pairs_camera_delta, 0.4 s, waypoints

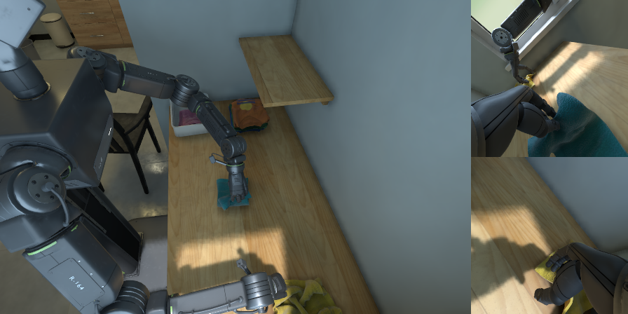R 95 404 713, -20 67 72, 89 -17 41, 40, tips 13 13 105, 17 66 105, 3 66 105, -11 66 102, -23 68 92. L -6 151 860, -2 62 78, -17 -77 61, 2, tips 13 -30 105, 18 -45 106, 1 -44 105, -11 -39 103, -23 -40 92. Base. Camera 864, 2 -62 -78

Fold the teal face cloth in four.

R: position x=+0 y=+0 z=+0 grip=-1 thumb thumb_x=+0 thumb_y=+0 thumb_z=+0 index index_x=+0 index_y=+0 index_z=+0 middle middle_x=+0 middle_y=+0 middle_z=+0 ring ring_x=+0 ring_y=+0 ring_z=+0 little little_x=+0 little_y=+0 little_z=+0 | L: position x=+0 y=-7 z=+42 rotation rx=+0.0 ry=-0.1 rz=+0.1 grip=-2 thumb thumb_x=+4 thumb_y=-38 thumb_z=-21 index index_x=-3 index_y=+23 index_z=-12 middle middle_x=+3 middle_y=+10 middle_z=-5 ring ring_x=+0 ring_y=+1 ring_z=-1 little little_x=+0 little_y=+0 little_z=+0 | base forward=+0 left=+0 turn_left=+0.0
